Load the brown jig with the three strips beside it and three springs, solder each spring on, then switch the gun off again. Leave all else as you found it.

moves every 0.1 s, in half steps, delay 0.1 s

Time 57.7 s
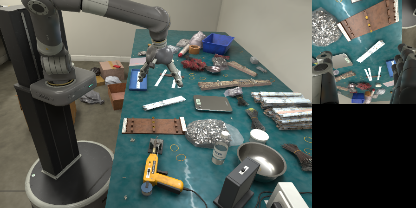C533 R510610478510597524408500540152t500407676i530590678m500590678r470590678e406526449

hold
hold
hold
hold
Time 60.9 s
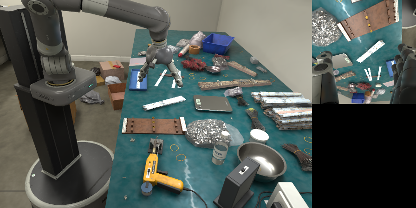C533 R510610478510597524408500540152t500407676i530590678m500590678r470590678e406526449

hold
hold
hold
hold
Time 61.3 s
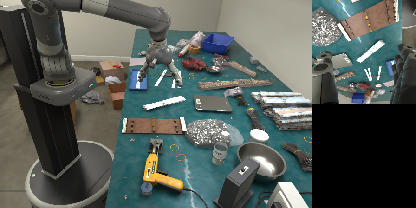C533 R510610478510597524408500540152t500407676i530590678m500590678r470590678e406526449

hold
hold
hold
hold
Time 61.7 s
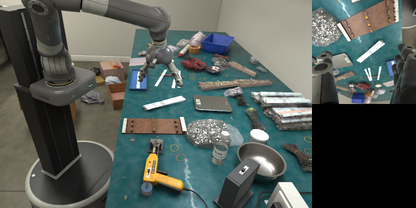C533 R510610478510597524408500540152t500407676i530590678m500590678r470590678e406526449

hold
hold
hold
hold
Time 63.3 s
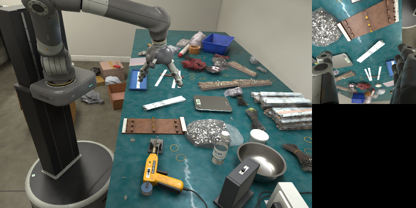C533 R510610478510597524408500540152t500407676i530590678m500590678r470590678e406526449

hold
hold
hold
hold
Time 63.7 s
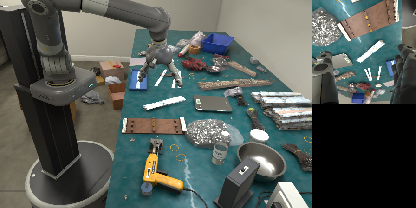C533 R510610478510597524408500540152t500407676i530590678m500590678r470590678e406526449

hold
hold
hold
hold
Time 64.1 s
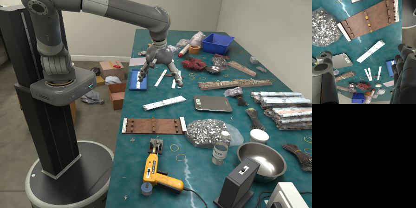C533 R510610478510597524408500540152t500407676i530590678m500590678r470590678e406526449

hold
hold
hold
hold
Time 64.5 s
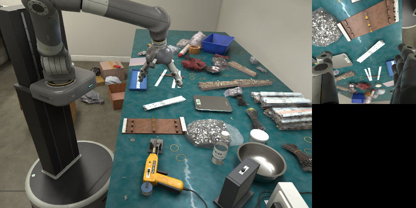C533 R510610478510597524408500540152t500407676i530590678m500590678r470590678e406526449

hold
hold
hold
hold
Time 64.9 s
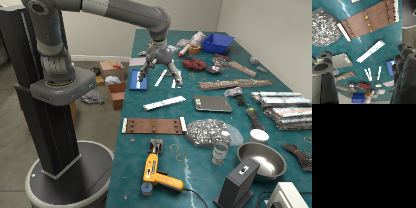C533 R510610478510597524408500540152t500407676i530590678m500590678r470590678e406526449

hold
hold
hold
hold
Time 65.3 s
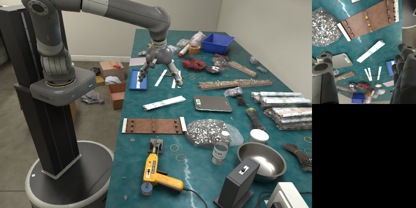C533 R510610478510597524408500540152t500407676i530590678m500590678r470590678e406526449

hold
hold
hold
hold
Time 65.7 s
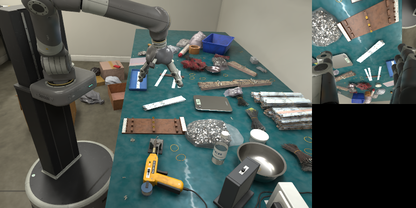C533 R510610478510597524408500540152t500407676i530590678m500590678r470590678e406526449

hold
hold
hold
hold
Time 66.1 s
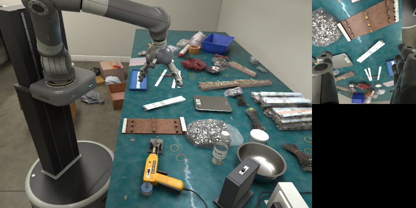C533 R510610478510597524408500540152t500407676i530590678m500590678r470590678e406526449

hold
hold
hold
hold
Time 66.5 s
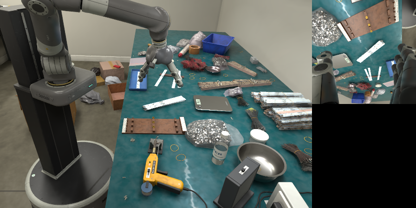C533 R510610478510597524408500540152t500407676i530590678m500590678r470590678e406526449

hold
hold
hold
hold
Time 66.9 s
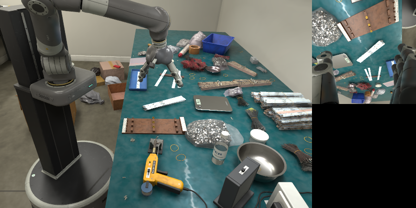C533 R510610478510597524408500540152t500407676i530590678m500590678r470590678e406526449

hold
hold
hold
hold
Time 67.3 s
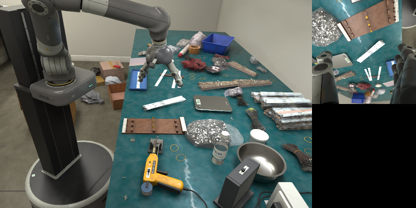C533 R510610478510597524408500540152t500407676i530590678m500590678r470590678e406526449

hold
hold
hold
hold
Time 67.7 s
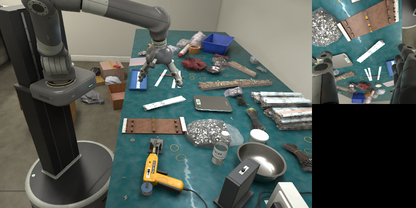C533 R510610478510597524408500540152t500407676i530590678m500590678r470590678e406526449

hold
hold
hold
hold
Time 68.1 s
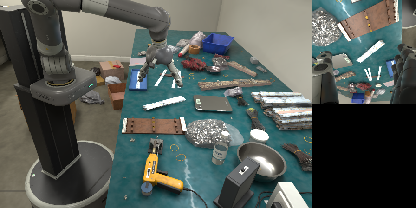C533 R510610478510597524408500540152t500407676i530590678m500590678r470590678e406526449

hold
hold
hold
hold
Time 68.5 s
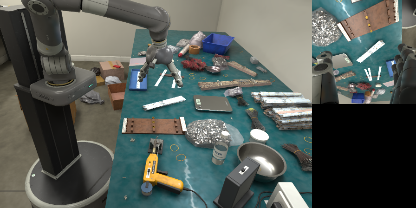C533 R510610478510597524408500540152t500407676i530590678m500590678r470590678e406526449

hold
hold
hold
hold
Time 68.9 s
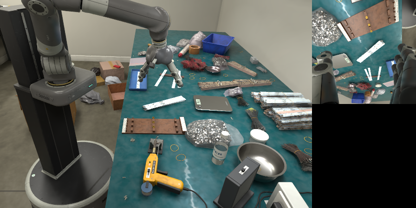C533 R510610478510597524408500540152t500407676i530590678m500590678r470590678e406526449

hold
hold
hold
hold
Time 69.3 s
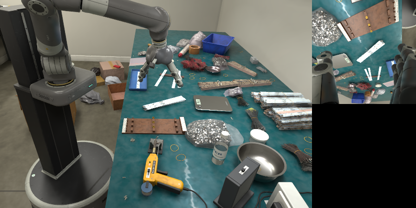C533 R510610478510597524408500540152t500407676i530590678m500590678r470590678e406526449

hold
hold
hold
hold
